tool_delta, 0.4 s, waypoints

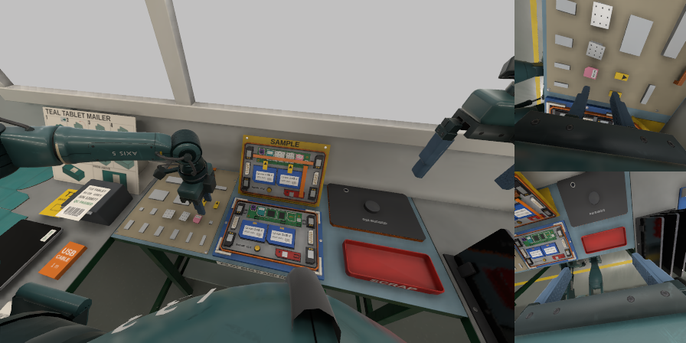R 324 208 214, 0 100 0, 98 0 -21, 110. L -156 456 341, 0 100 0, 20 -1 98, 38. Base. Head 12 43. Camera 1266, 0 69 73, 100 0 0

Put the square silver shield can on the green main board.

R500500500 L606478509500501499500 B500500500
